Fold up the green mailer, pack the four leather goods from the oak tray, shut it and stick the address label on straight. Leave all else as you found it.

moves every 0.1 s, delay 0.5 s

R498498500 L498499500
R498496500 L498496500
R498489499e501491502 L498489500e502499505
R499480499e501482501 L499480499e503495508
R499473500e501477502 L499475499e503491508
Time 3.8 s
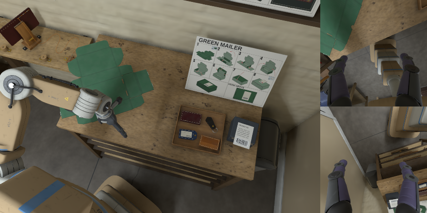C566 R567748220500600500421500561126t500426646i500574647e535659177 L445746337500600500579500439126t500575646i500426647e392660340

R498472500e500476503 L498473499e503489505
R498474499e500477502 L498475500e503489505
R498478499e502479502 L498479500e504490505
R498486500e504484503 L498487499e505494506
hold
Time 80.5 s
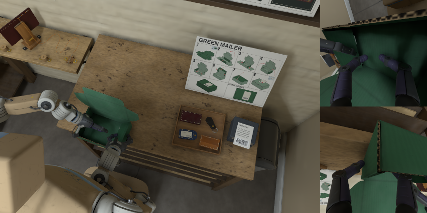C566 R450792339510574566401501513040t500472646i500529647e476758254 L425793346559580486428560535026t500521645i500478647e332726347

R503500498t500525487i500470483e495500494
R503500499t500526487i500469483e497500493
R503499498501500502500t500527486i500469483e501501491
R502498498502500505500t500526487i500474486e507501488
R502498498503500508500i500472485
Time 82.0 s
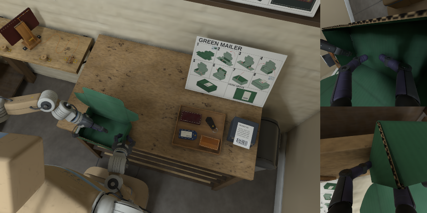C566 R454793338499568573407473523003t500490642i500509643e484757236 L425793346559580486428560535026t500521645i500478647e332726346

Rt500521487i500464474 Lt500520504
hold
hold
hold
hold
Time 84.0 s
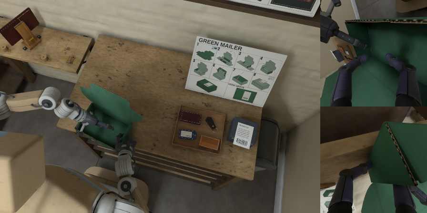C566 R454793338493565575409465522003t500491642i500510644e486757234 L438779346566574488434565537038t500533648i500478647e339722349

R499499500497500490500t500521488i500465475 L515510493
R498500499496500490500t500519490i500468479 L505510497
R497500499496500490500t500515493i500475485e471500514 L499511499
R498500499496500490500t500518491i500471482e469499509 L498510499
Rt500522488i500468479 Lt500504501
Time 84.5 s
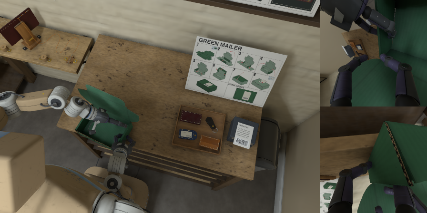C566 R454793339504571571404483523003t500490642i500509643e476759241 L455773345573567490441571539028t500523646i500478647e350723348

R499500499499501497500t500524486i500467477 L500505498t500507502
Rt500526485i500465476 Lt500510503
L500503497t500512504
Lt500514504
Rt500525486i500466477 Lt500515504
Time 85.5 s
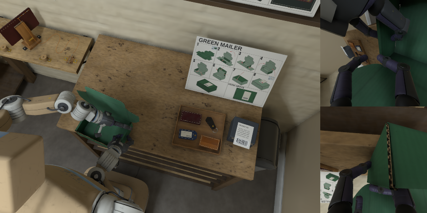C566 R454793338518573566403501525003t500489643i500508643e464759247 L458777345574567490441571539021t500516644i500478647e351725346

Rt500503499i500497499 Lt500519504
Rt500502500i500498500 Lt500520504
Ri500499500 Lt500520504
Rt500501500i500499500 Lt500521504
Rt500503499i500498500 Lt500521504
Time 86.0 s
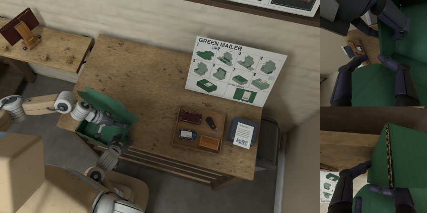C566 R454793338518573566403501525005t500487644i500509644e464759247 L458777344574566490442571539024t500519645i500478647e351725346

Rt500506498i500495498 L498504499t500522504
Rt500513495i500485493 L496496499
Rt500519491i500476487 L492488499
Rt500515493i500479490 L483482500499498501500
R500499500t500515492i500476487 L474477500498496500500t500494499
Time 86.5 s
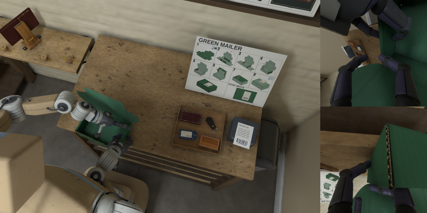C566 R454793338518573566403501524007t500487645i500510645e464759247 L458777344574566490442571539025t500520645i500478647e351725346

R506499502t500516492i500475487e501500497 L457478502497493500500t500484498
R514499505e505500498 L444480504496491499500t500485497e444494503
R521498506500501500500t500510495i500484492e513501501 L438481504495490499500t500492498
R527498509t500512494i500481491 L437481504495489500500
R530499511t500511495i500484493 L437481505494489500500
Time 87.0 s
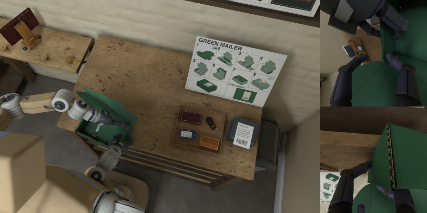C566 R454793338517573566403501524004t500489644i500510645e464759247 L453771345574567491440571537045t500541649i500478647e345723348

R532499511500501500500t500506498i500492497 L439483506494489500500t500499500
R534499511500502500500t500507497i500490496 L438484508494489500500
R533499511t500509496i500487495 L438485509495489500500
R533499511501501500500t500512495i500484493 L438486511494489500500
R533499511t500514493i500481491 L438487512494488500500
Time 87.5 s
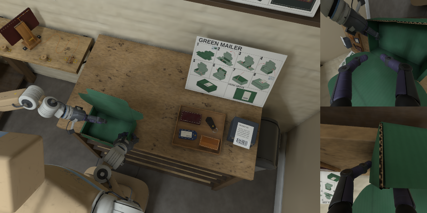C566 R463793342518573565403502525004t500489644i500510645e471759247 L424761348575566500435573521029t500524646i500478647e314719347

R531499511501501501500t500516492i500478489 L438487512494488500500
R527499509t500517491i500476487 L445488510495489500500
R523499507500501500500 L466491506
R517499505t500518491i500475487 L489496501499498500500
R510499503t500515493i500479490
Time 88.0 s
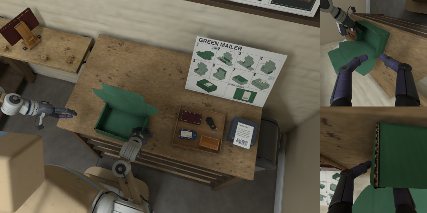C566 R480793348520573565404502527004t500489645i500510645e480759247 L392754354574566509433575500028t500523646i500478647e284705332

Rt500509496i500488495 L501499499
Rt500507497i500491497
hold
hold
hold
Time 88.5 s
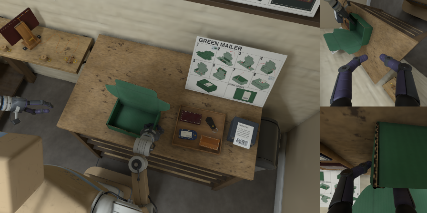C566 R492793353521574564404502529003t500489644i500509645e480759248 L373750358573567514434574487028t500523646i500478647e274696322

R501500499
R502500499
hold
Rt500510496i500487495
Rt500512495i500484493
Rt500513494i500482492
Rt500506497i500491496
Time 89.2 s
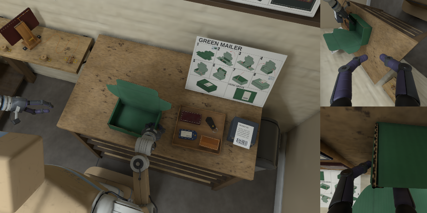C566 R492793353521573565404502529004t500489645i500510645e480759248 L373750358573567514434574487028t500523646i500478647e274696322

Rt500499500i500500501
Rt500497500i500502500
Rt500496500i500504500
Rt500489500i500511500
Rt500490501i500513501
Ri500509501
Ri500503501
R501498499501497501500
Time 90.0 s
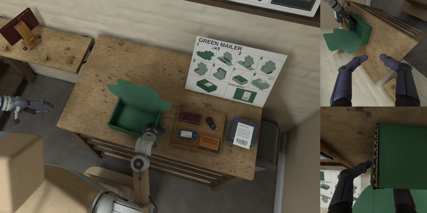C566 R493794353521574565404502529011t500485645i500514646e480759248 L373750358573567514434574487028t500523646i500478647e274696322

R501497499502492501500
R502497498503489501500
R502498498503488501500
R501497498503488501500e492501502
R501497498503488501500
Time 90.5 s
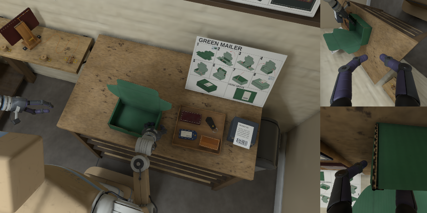C566 R493793353519573565404501527030t500477646i500524647e480759248 L373750358573567514434574487028t500523646i500478647e274696322

R501488500503488504500
R502475500502488507500
R503467499501488509500
R504469499499488508500e541489534
R507476500496485504500e559481528
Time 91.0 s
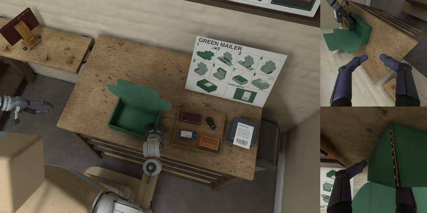C566 R493792353505570571400499508030t500477646i500523647e476759246 L373750358573567514434574487028t500523646i500478647e274696322

R512483501494480498500e576469524
R516489501492476493500e580458522
R519494501490475489500e572451524
R519496501490475488500e555448527
R519497501490475488500e542447529
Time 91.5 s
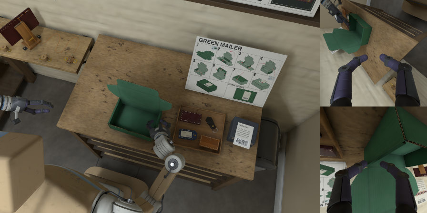C566 R493779353483569571401489487030t500476646i500523647e490755259 L373750358573567514434574487028t500523646i500478647e274696322

R518496501491475488500e530447531
R518496501491476488500e519450533
R517496501491476488500e510450535
R517497501491477488500e501452537
R516497501492477488500e493456538
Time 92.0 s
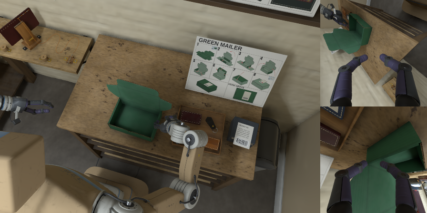C566 R501777354470583548415500447030t500476646i500523647e522732271 L373750358573567514434574487028t500523646i500478647e274696322

R515497501492476487500e484459541
R515497501491476487500e474460541
R515496501491476487500e463466543
R513496501494482490500e465478534
R506497500497492494500
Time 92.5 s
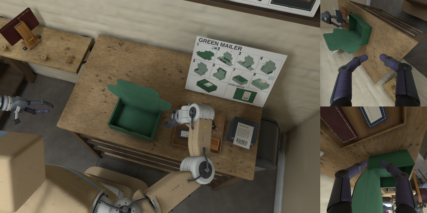C566 R510776354473594522445504417030t500476646i500523647e527708287 L373750358573567514434574487028t500523646i500478647e274696321

hold
hold
hold
R499499497
B501499500
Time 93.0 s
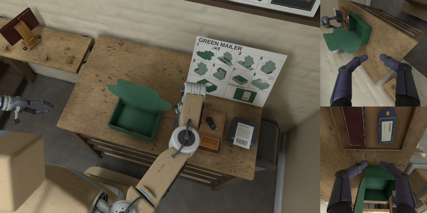C566 R517775355486599503476500403030t500476646i500523647e515694303 L373750358573567514434574487028t500523646i500478647e274695321

B506491500
B514478501
B521467502
B524462502
B522465501
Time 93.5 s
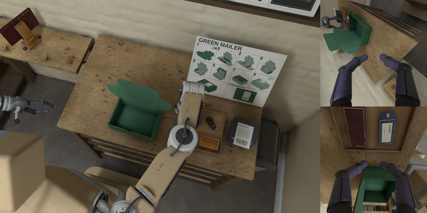C566 R517775355487599503476500403030t500476646i500523647e515694304 L373750358573567514434574487028t500523646i500478647e274695321

B516475501
hold
hold
hold
hold
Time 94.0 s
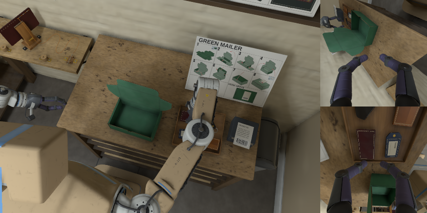C566 R535776361486599503476499403030t500476646i500523647e532694309 L392750363572567514434574487028t500523646i500478647e292696326

hold
hold
hold
R499498497
hold
